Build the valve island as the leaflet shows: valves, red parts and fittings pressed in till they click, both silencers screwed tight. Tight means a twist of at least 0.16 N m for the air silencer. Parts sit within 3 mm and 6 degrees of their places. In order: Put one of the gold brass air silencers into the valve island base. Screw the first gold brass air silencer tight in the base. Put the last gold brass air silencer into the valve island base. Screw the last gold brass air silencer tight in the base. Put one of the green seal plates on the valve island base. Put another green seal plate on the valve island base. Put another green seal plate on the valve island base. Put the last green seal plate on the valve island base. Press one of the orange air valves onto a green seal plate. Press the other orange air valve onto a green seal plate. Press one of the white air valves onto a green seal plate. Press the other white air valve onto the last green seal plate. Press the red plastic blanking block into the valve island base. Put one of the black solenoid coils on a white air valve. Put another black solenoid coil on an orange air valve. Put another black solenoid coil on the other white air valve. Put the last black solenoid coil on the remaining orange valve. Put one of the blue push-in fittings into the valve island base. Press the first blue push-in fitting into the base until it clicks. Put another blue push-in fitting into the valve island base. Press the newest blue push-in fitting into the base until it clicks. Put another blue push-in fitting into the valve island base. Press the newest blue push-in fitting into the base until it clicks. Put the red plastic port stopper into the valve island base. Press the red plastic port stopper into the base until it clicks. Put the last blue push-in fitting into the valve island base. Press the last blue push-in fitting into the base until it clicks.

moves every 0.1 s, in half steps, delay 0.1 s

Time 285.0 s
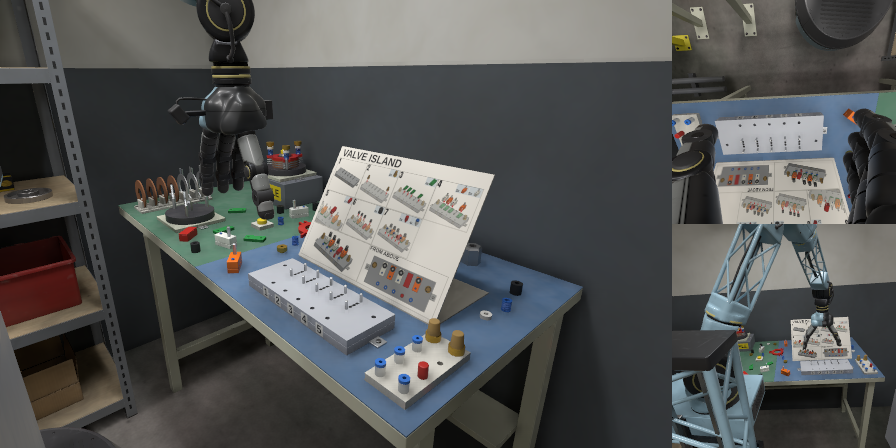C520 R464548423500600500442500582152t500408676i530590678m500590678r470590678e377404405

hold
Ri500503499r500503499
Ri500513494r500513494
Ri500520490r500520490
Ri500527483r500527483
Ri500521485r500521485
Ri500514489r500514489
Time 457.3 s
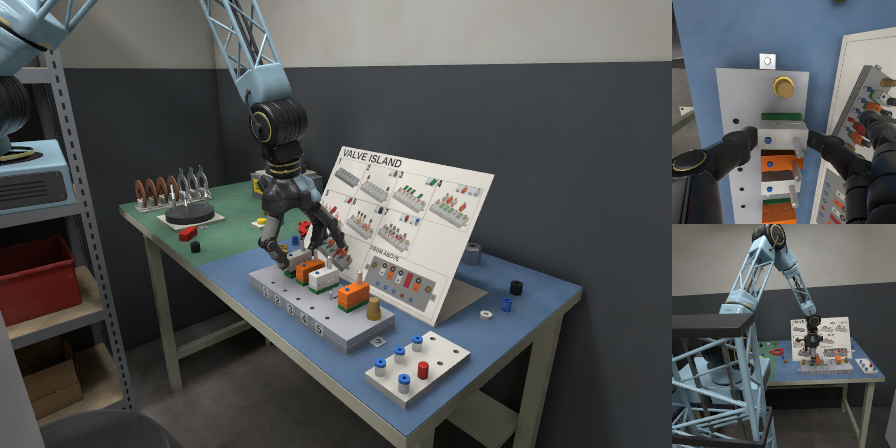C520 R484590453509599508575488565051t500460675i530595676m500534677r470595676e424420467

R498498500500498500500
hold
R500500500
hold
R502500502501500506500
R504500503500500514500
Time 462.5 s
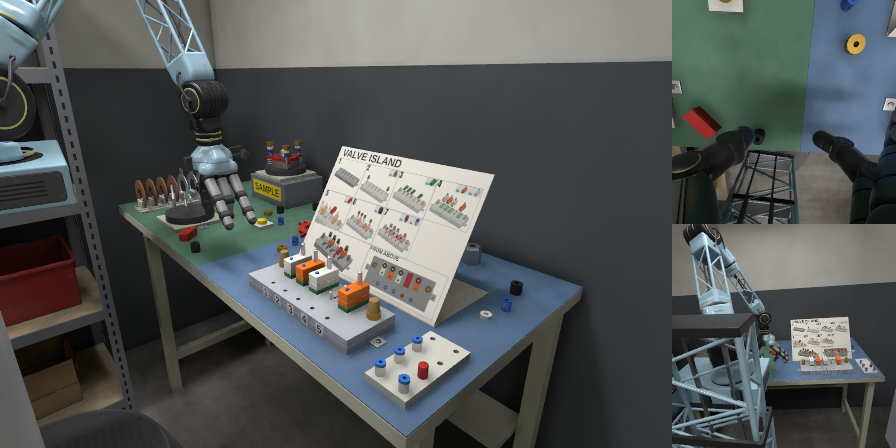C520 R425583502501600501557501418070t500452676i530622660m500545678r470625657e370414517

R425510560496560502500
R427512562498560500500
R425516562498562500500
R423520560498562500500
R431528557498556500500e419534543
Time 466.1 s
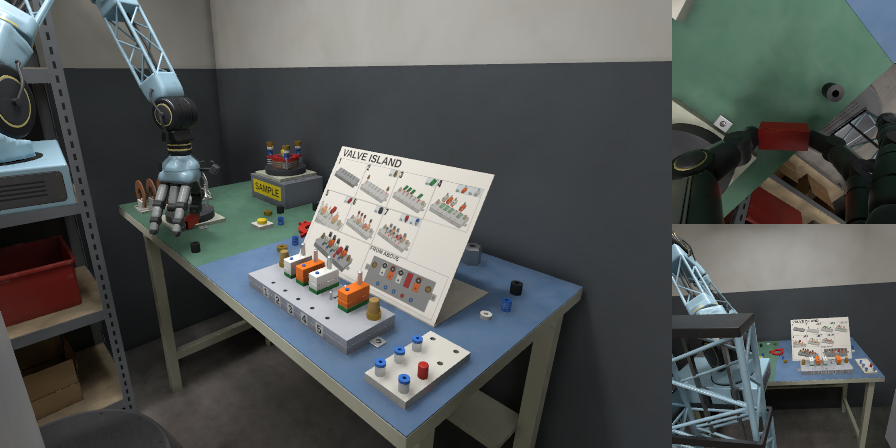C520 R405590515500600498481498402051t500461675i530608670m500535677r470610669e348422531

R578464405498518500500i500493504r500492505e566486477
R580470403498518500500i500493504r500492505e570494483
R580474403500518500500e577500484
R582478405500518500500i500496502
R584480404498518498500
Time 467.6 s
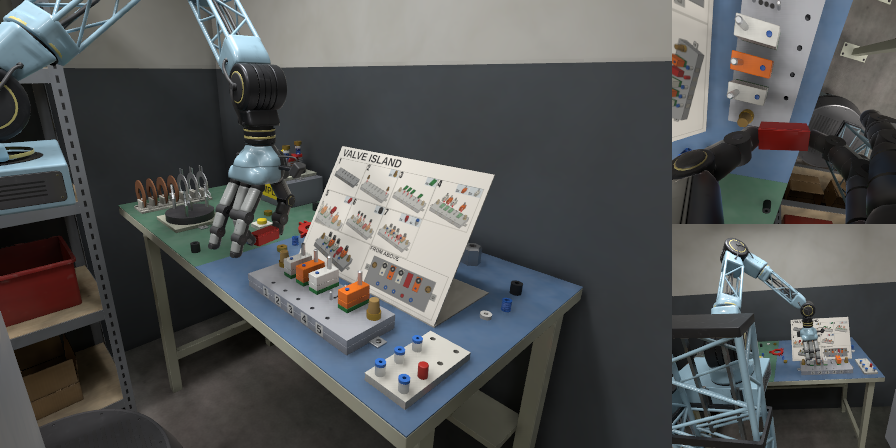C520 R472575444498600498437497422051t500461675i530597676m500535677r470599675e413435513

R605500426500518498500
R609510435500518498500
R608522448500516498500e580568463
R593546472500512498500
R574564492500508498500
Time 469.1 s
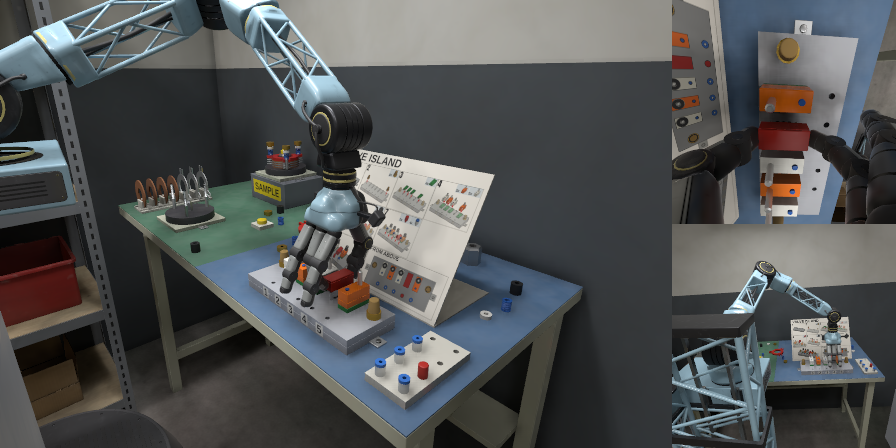C520 R505591429498600499425498434051t500461675i530597676m500535677r470599675e440459501

R500512500
R500512500
R500510500e504512503
R500510500
R500512500
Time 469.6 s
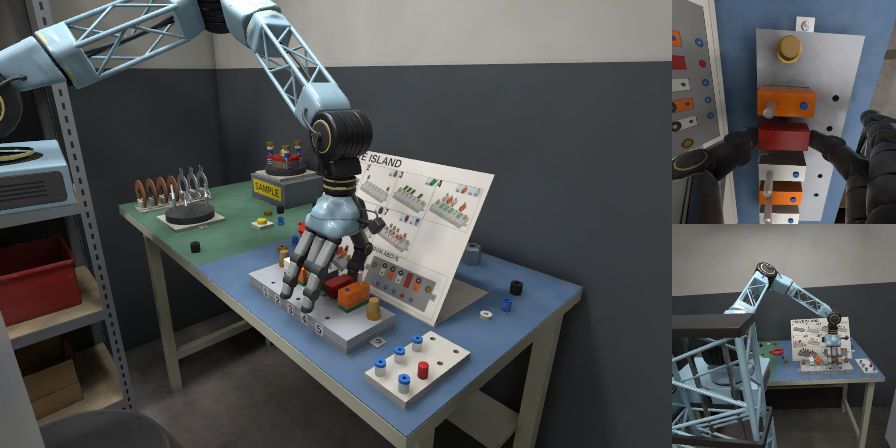C520 R505594430498600499425498434051t500462675i530597676m500536677r470599675e441461501

R500512500
R500512498
R500512500
R500512500
R500512500
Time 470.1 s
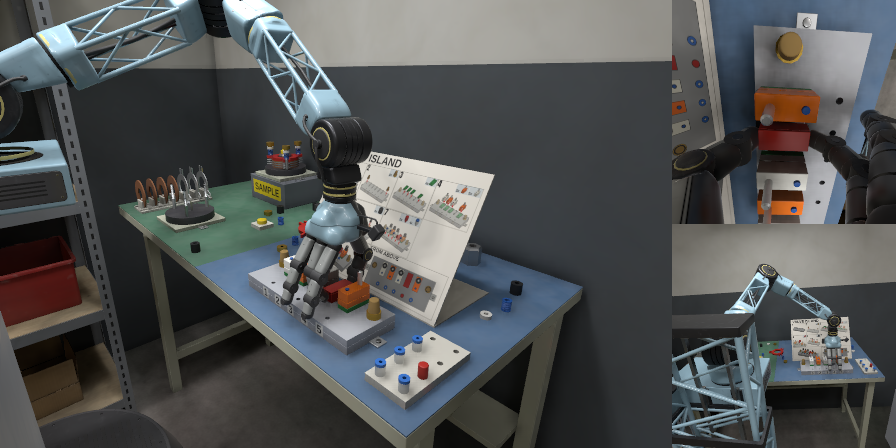C520 R505597429498600499425498434051t500462675i530597676m500536677r470599675e442463501

R500516500
R500520500
hold
hold
R500514500
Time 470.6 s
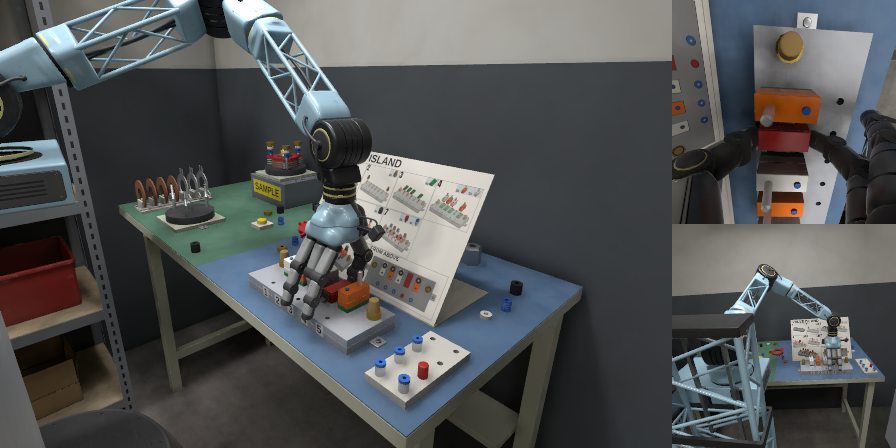C520 R505597429498600499425498434051t500462675i530597676m500536677r470599675e442463501

R500510500
R500504500
R500500500
R500496500
R500494500
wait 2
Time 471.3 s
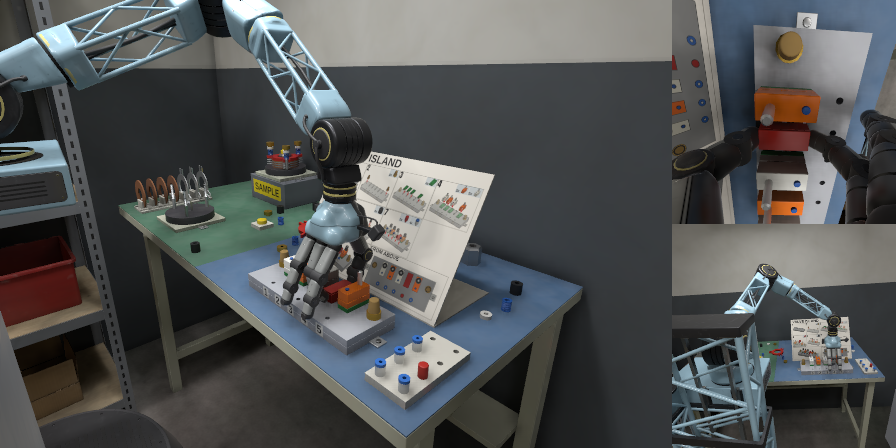C520 R505597429498600499425498434052t500461675i530597676m500536678r470599675e442463501

R500498500t500520495m500469490
Rt500503499m500494499
Rt500499500m500500501
Rm500501500
R500496500t500499500
R500492500
R498474502t500496500m500502500
R497454510t500492500i500513493m500507500r500512493e479476513
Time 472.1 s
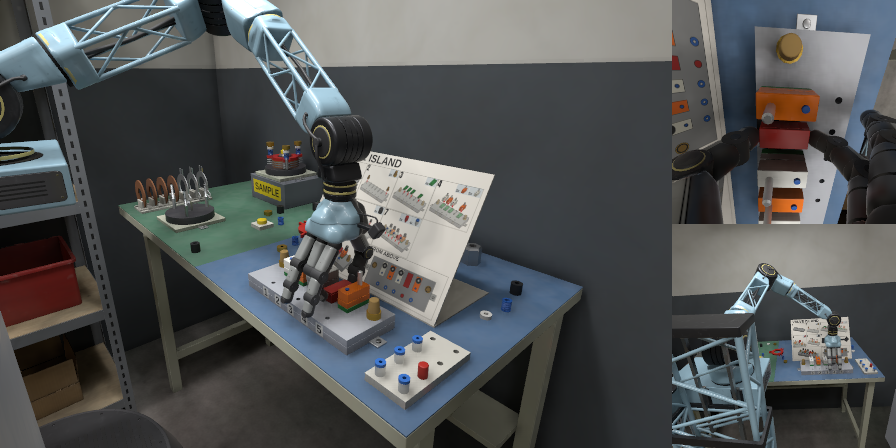C520 R505594430498600499425498434057t500458675i530597676m500539678r470599675e441461501

R485440536500492500500i500517490m500509499r500515491e459460529
R466438563500484500500t500496500i500516490m500505500r500514491e439446546
R438452585500478500500i500513491r500510493e423440556
R420472595498474500500i500512491r500508494
R410488596498470502500i500509493r500507494
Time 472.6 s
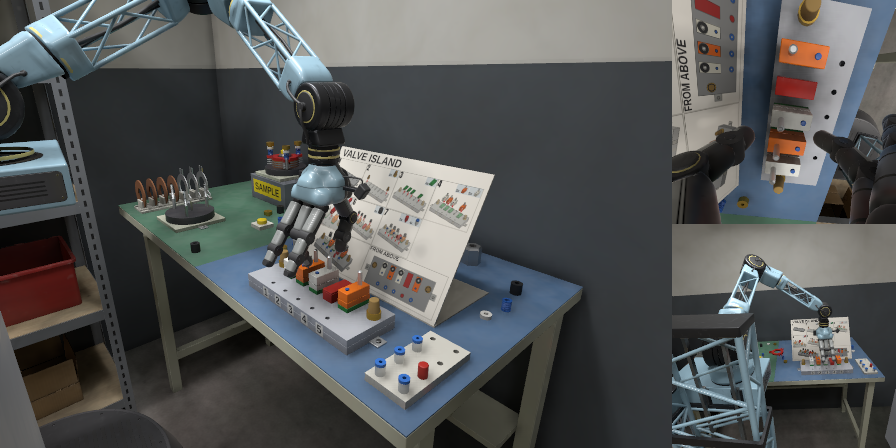C520 R494582446499600499436499424070t500453675i530619662m500546678r470618663e425447512

R403494593498470502500r500505495
R399500590500470502500r500505495e411450544
R397502588500470502500i500502498e408454540
R396504586498468502500i500501499e408456534
R396506582498470500500e407456526
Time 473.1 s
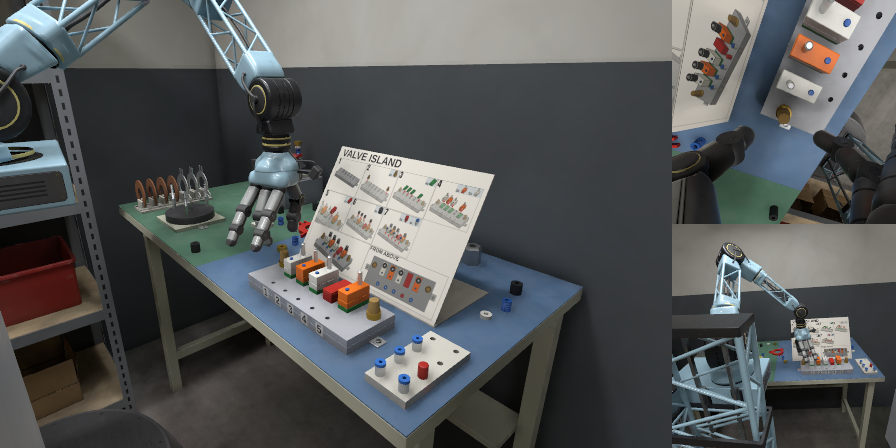C520 R468581469500600497459498409070t500453675i530624657m500546678r470624657e401434522

R393506578498470500500e408458520
R391508577498470502500e409462516
R388510573498470502500e411464512
R388510571498470502500e412466505
R386512567500470502500e415468501
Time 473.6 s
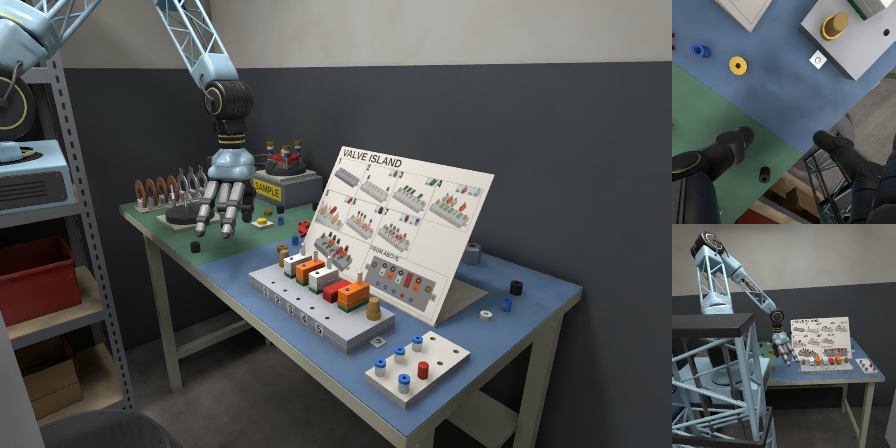C520 R439584489501600496486496401070t500453675i530624657m500546678r470624657e377423526

R385516561500470502500
R388522551498472502500
R398528537498476502500
R428536519500486502500
R460540503500492502500
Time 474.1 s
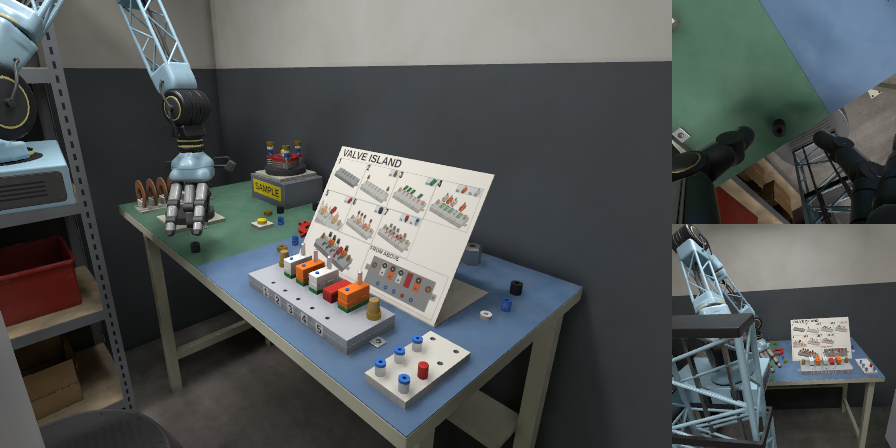C520 R414589500501600495507495400070t500453675i530624657m500546678r470624657e363419525

R486528498
hold
hold
hold
hold
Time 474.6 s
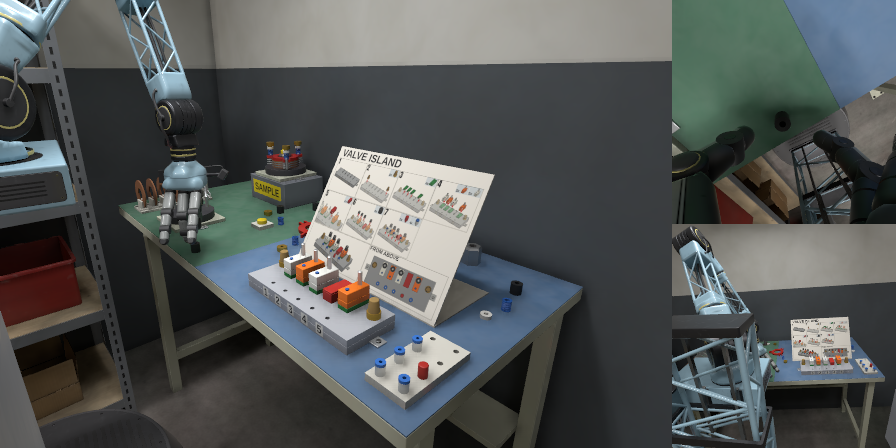C520 R411593500500600495509495401070t500453675i530624657m500546678r470624657e366420527

hold
R500506500t500503500m500497500
R500514500t500507500m500493500
R500516500t500510500m500490500e514514512
R500516500t500512500m500489500e512514513
